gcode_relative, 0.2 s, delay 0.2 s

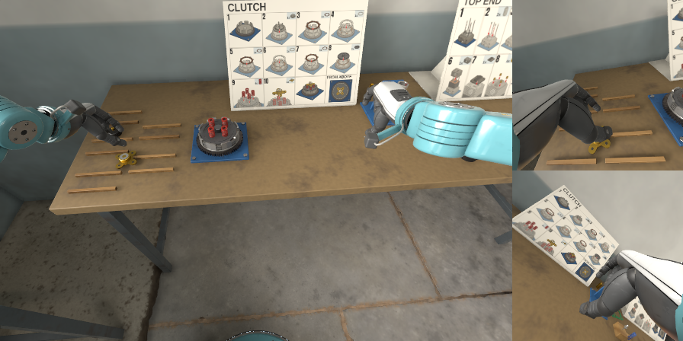R 584 -294 942, 45 -5 -89, 89 -5 45, 39, tips 15 9 125, 15 84 125, 6 43 74. L 611 300 895, 18 -46 -87, -93 -36 0, 23, tips 15 -20 124, 15 -74 125, 7 -43 74. Base. Camera 164 -5 1302, 61 -4 -79, -7 -100 0

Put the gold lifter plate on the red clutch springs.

T1 G91 G1 X0.0 Y0.0 Z0.0 A0.0 B0.0 C0.0 S39.8
T2 G91 G1 X-2.8 Y11.0 Z-5.6 A0.0 B0.0 C-1.0 S22.7
